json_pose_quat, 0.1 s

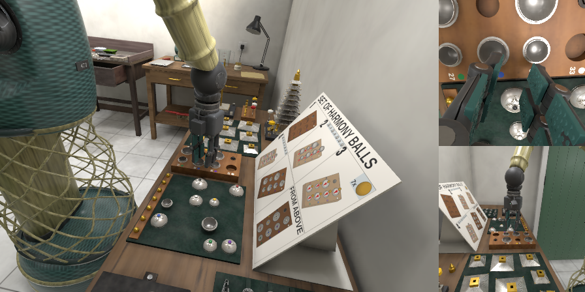R 639 -172 70, 0 0 -100, 92 -39 1, 30. Camera 705 -696 429, -4 86 -52, 99 10 8
{"arm": {"position": [0.639, -0.172, 0.070], "rotation": [0.002, 0.835, 0.551, 0.001], "gripper": 0.030}}

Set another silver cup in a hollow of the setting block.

{"arm": {"position": [0.619, -0.216, 0.069], "rotation": [0.003, 0.835, 0.551, 0.003]}}
